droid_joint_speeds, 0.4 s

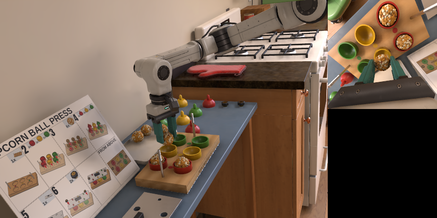R joints 36 70 -92 92 -110 88 -91, 791 114 98, 0 0 -100, 54 84 0, 44. Torso joints 491. Base. Camera 388 1077 598, 36 -86 -36, -93 -33 -14

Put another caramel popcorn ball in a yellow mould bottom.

[0.00, -0.09, -0.01, -0.06, -0.08, -0.02, -0.04, 0.56, 0.001, 0.000, 0.000, 0.000]
